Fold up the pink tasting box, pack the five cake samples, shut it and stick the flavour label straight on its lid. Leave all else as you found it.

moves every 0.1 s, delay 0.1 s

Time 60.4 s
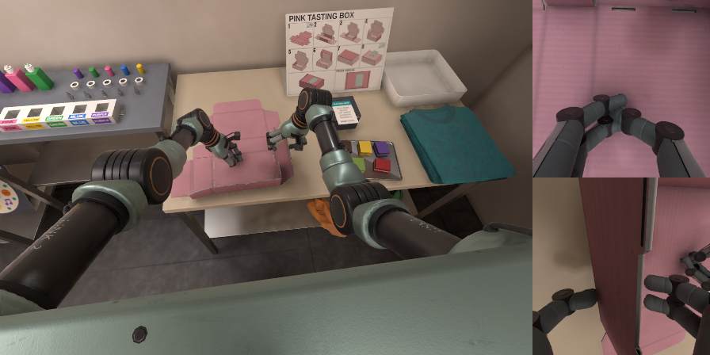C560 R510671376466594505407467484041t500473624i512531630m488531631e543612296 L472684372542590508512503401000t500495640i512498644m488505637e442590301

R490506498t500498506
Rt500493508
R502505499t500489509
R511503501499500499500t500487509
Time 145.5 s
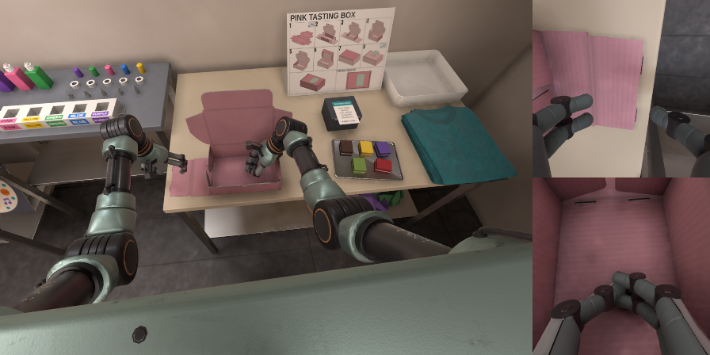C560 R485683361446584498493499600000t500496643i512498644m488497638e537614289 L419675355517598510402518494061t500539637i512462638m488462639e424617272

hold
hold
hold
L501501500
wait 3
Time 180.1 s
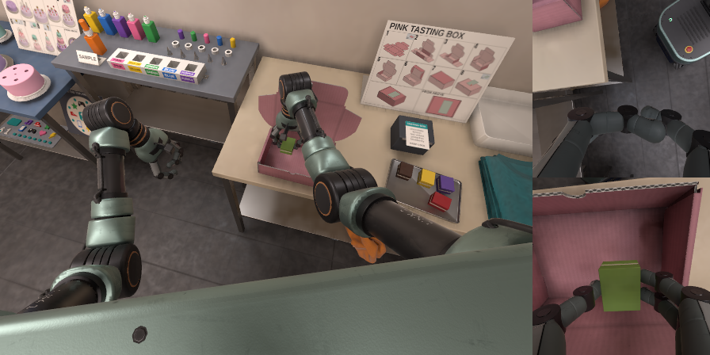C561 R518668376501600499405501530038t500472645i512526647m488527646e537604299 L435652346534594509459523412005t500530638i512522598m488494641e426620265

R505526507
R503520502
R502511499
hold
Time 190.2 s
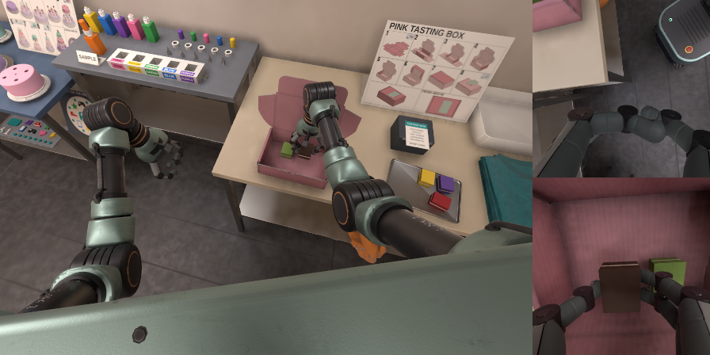C561 R534673374500600499405500530037t500472645i512526647m488527646e546610296 L435652346534594509459523412005t500530638i512522598m488494641e425620265

R502515500501499500500
hold
hold
hold
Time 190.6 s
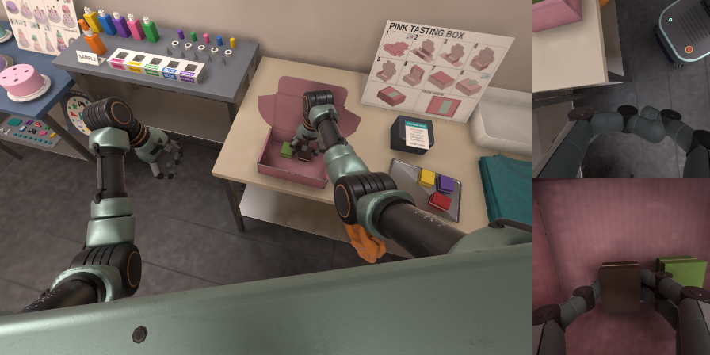C561 R535680376500600500404500529037t500472645i512526647m488526646e547609298 L435652347534594509459523412005t500530638i512522598m488494641e425620265

R500501499
hold
hold
hold
R500499499500500500500
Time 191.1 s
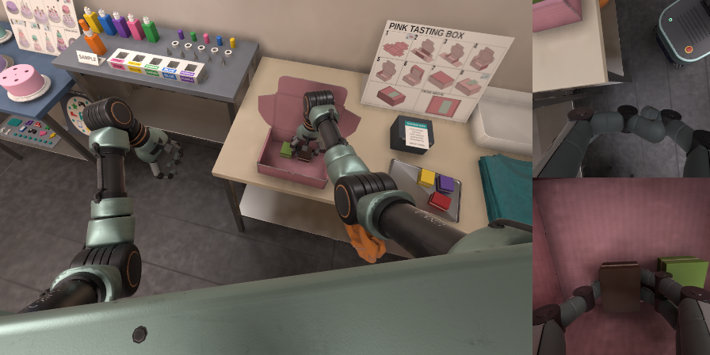C561 R535680376500600500404499529037t500472645i512526647m488526646e547609298 L435652347534594509459523412005t500530638i512522598m488494641e425620266

hold
hold
hold
R500499499500500500500
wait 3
Rt500507498i500494498m500496499
Rt500502500i500498500m500499500
Rt500499500i500501500m500501500
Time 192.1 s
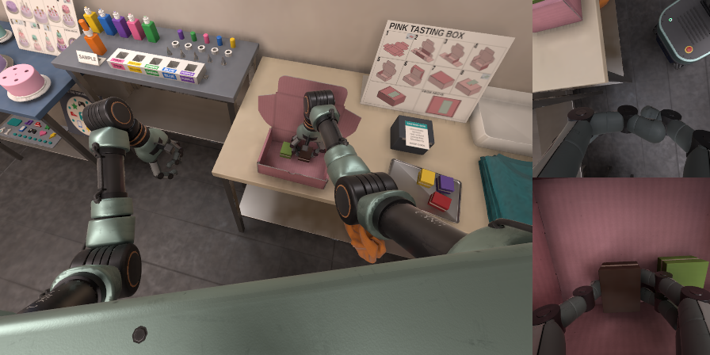C561 R535680376499600500404499529038t500472645i512526647m488526646e547609298 L435652347534594509459523412005t500530638i512522598m488494641e425620265

Rt500498500i500502500m500502500
Rt500497500i500504500m500504500
Rt500496500i500504500m500504500
Rt500497500i500504500m500504500
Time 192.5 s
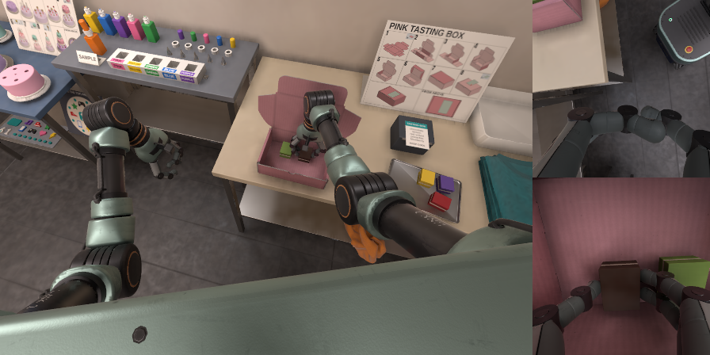C561 R535680376499600500404499529043t500469646i512529647m488529646e547609298 L435652347534594509459523412005t500530638i512522598m488494641e425620265

hold
R500495498
R500483496
R500471492500501499500i500501500
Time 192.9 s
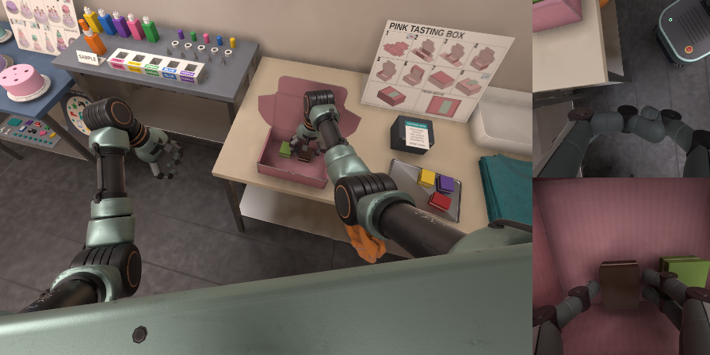C561 R535679376499600500404499529048t500466646i512532647m488532646e547609297 L435652346534594509459523412005t500530638i512522598m488494641e425620265

R499463484
R502462475499503500500
R516471470499510500500
R532481469499517500500
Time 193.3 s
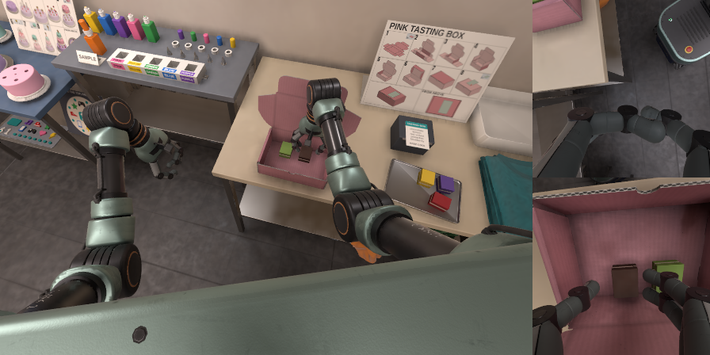C561 R535664368500600500406499533049t500466646i512532647m488532646e547614291 L435652346534594509459523412005t500530638i512522598m488494641e425620265

R546491469499523500500
R554496470499527500500
R558498473500529500500
R557498478500529500500
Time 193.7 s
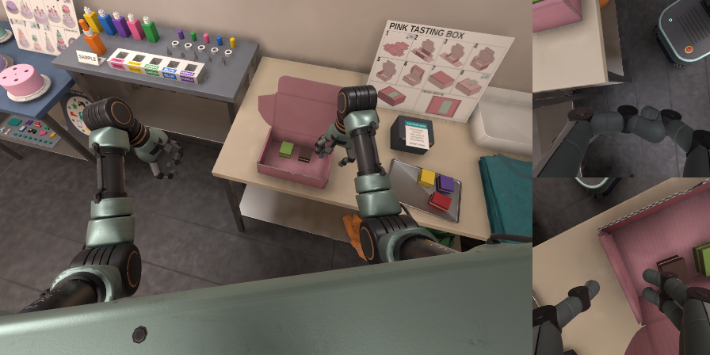C561 R554661356500600500422500563049t500466646i512532647m488532646e560621280 L435652347534594509459523412005t500530638i512522598m488494641e425620265

R560498482499529500500
R560498488499528500500
R562499494500528500500
R562499498500528500500
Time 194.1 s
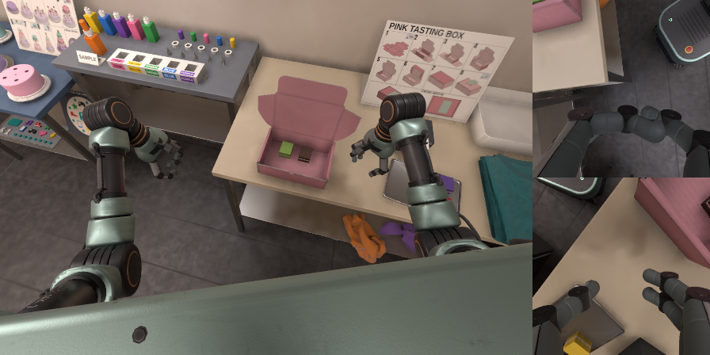C561 R579660350500600500454500589049t500466646i512532647m488532646e585619273 L435652347534594509459523412005t500530638i512522598m488494641e425620266

R563499499500529500500
R562499500500528500500
R563499500500528500500
R563498500500528500500
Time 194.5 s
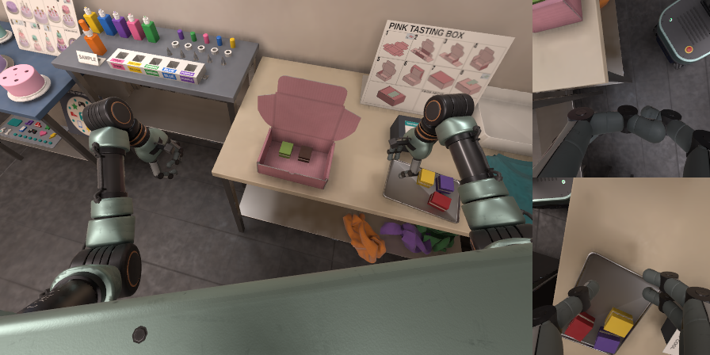C561 R605660350500600500494500600049t500466646i512532647m488532646e604609270 L434652347534594509459523412005t500530638i512522598m488494641e425620266

R561498500501528500500
R558500500501526499500
R546507499500520499500
R530512499500514499500
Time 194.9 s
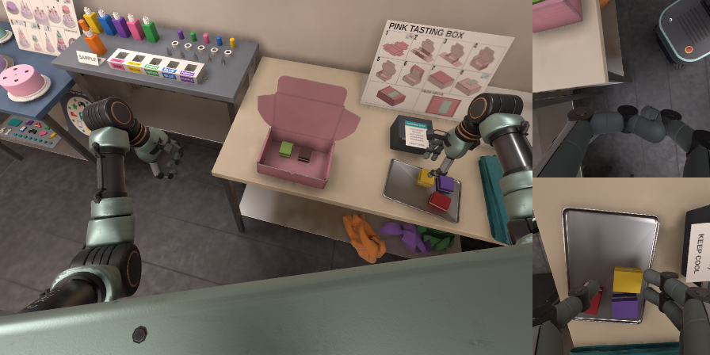C561 R631661350499600500533500594049t500466646i512532647m488532646e614599272 L434652347534594509459523412005t500530638i512522598m488494641e425620266

R513508499500507499500
R503502499
hold
hold
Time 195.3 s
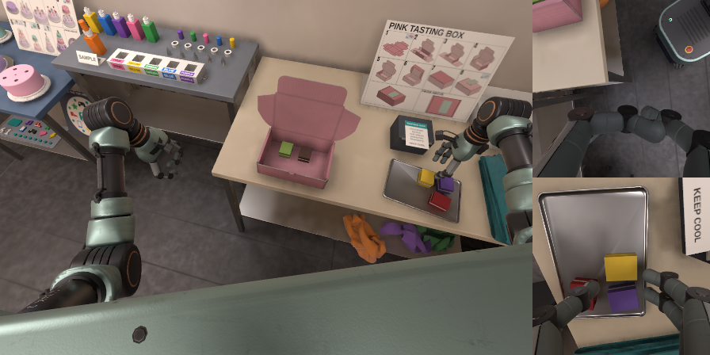C561 R637664350500600499541501591049t500466646i512532647m488532646e613598274 L434652347534594509459523412005t500530638i512522598m488494641e425620265

R498512499t500495500i500505500m500505501
R498524500t500492500i500508500m500508501
R497529500500501500500m500508500
R498526500
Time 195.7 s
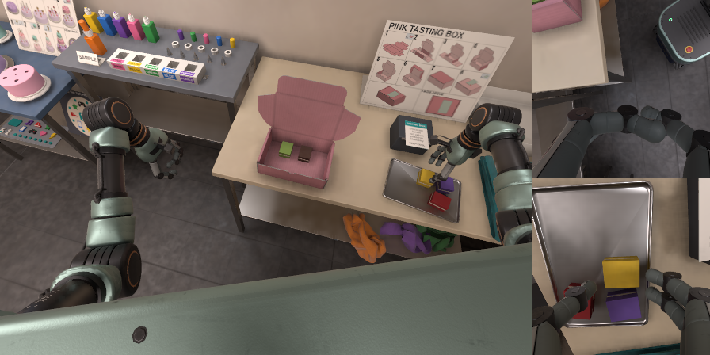C561 R636671351500600500541501591059t500461646i512537647m488537647e611599276 L434652347534594509459523412005t500530638i512522598m488494641e425620266

R498522499
R499516499
R499509498
hold
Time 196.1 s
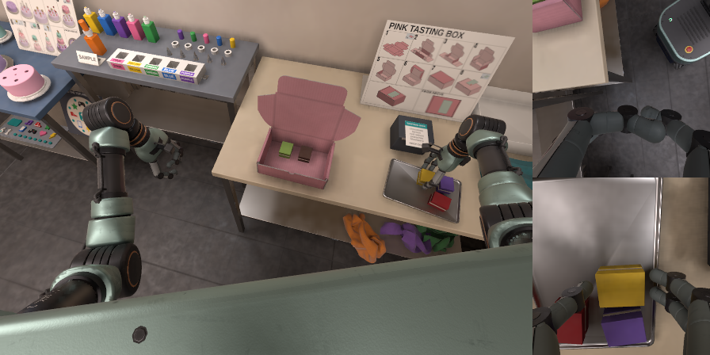C561 R636680350500600499542501591065t500459646i512540647m488541647e607602279 L434652347534594509459523412005t500530638i512522598m488494641e425620265

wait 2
Rt500505500i500495500m500495500
hold
Rt500505500i500495500m500495500
Rt500505500i500495500m500495500
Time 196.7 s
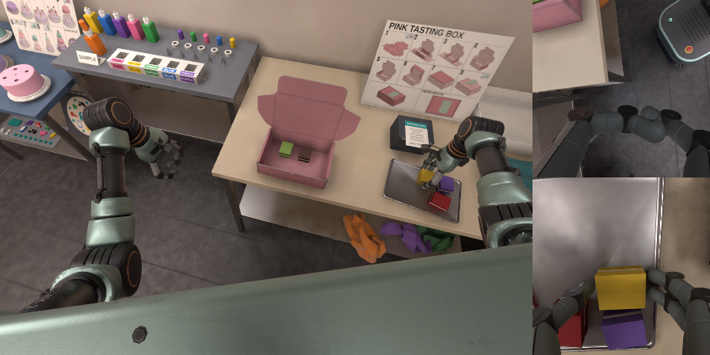C561 R636680350500600500542500591059t500462646i512537647m488538647e606602279 L434652347534594509459523412005t500530638i512522598m488494641e425620265

Rt500505500i500495500m500495500
Rt500505500i500495500m500495500
Rt500502500i500494500m500495500
Ri500498500m500499500
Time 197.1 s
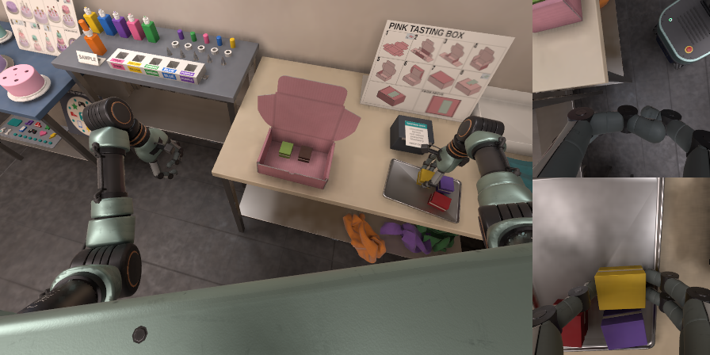C561 R636680350500600500542500591049t500466646i512532647m488532647e606602279 L434652347534594509459523412005t500530638i512522598m488494641e425620266

Rt500506499i500496499m500497500
R499499499t500510498i500494498m500495499
Rt500511498m500494499
Ri500492499m500493499
Rt500510498i500492499
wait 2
R499478499
R498458499501499500500
R492452498501496500500
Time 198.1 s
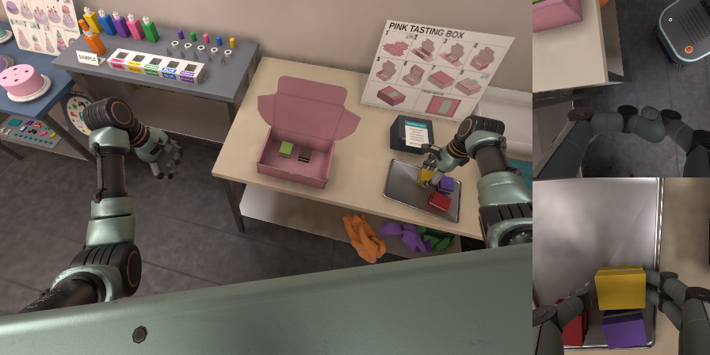C561 R636678350500600499542501591048t500467646i512532647m488532647e607602278 L434652347534594509459523412005t500530638i512522598m488494641e425620265

R481461497500490500500
R465474498499482500500
R450485499500475500500
R439494498500469501500
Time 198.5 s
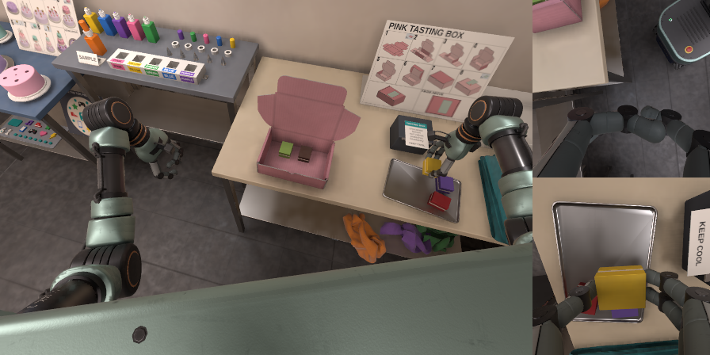C561 R628662351500600500529500596048t500467646i512532647m488532647e613599272 L434652347534594509459523412005t500530638i512522598m488494641e425620266

R435496498500467500500
R434498498500466500500
R434498498499466500500
R435498498499467500500
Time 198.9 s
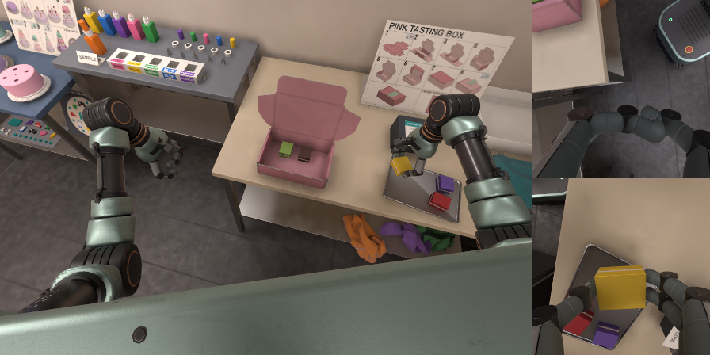C561 R602660350500600501482499598048t500467646i512532647m488532647e604609270 L434652347534594509459523412005t500530638i512522598m488494641e425620266

R435498499500467501500
R435499500500469501500
R434499503500471500500
R435499508500475500500
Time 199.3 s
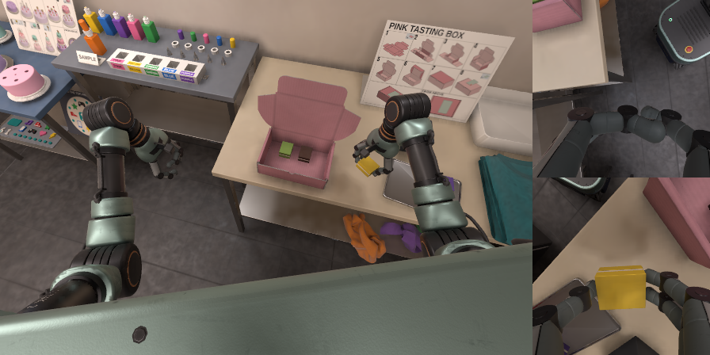C561 R575660350500600500439500579048t500467646i512532647m488532647e584619273 L434652347534594509459523412005t500530638i512522598m488494641e425620265

R437498512500479500500
R436499516500482500500
R438499517500484500500
R438499518500485500500
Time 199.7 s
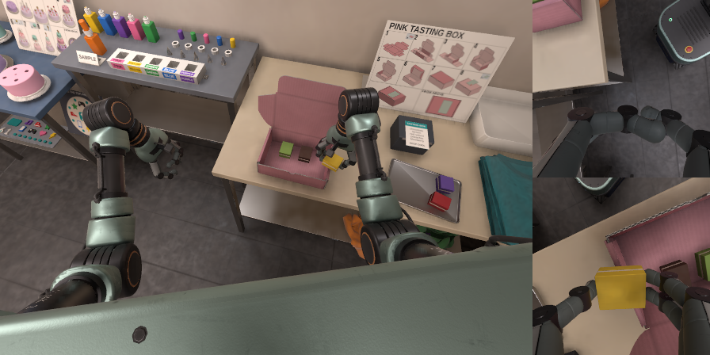C561 R548660355500600500417500556048t500467646i512532647m488532647e558622279 L435652347534594509459523412005t500530638i512522598m488494641e425620265

R439499519500486500500
R443502518497487500500
R451507515494489500500
R466517510495492500500
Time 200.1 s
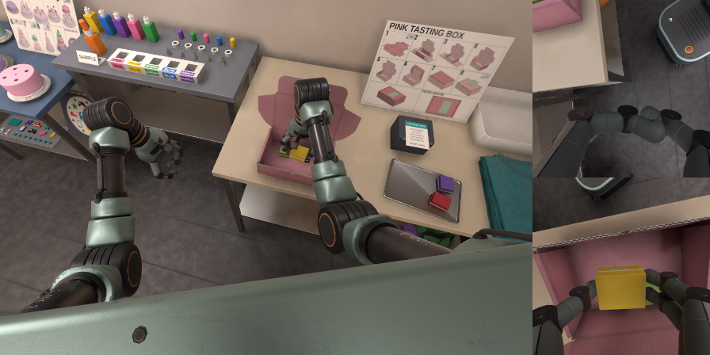C561 R523661363500600497407501537048t500467646i512532647m488532647e538614287 L435652347534594509459523412005t500530638i512522598m488494641e426620265

R481527506498495500500
R494532501
R499532499501500501500
R501528498
